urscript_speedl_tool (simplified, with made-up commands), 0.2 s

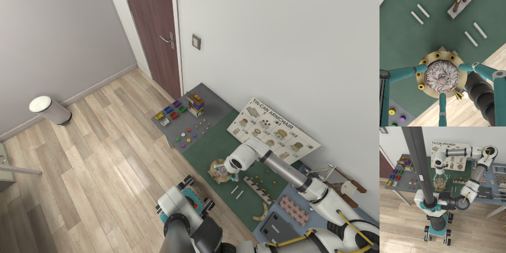R 205 825 132, 0 100 0, -53 0 -85, 75, tips 0 -43 200, 39 22 200, -39 22 200. Base. Camera 1773, 0 89 45, 100 0 0

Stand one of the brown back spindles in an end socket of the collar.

speedl(in_tool([0.109, -0.034, -0.013, 0.00, -0.01, 0.17]), a=5)
rq_move(175)
set_thumb([0.000, 0.043, 0.000])
set_index([-0.035, -0.021, 0.000])
set_middle([0.040, -0.019, 0.000])
set_base([0.000, 0.000, 0.00])
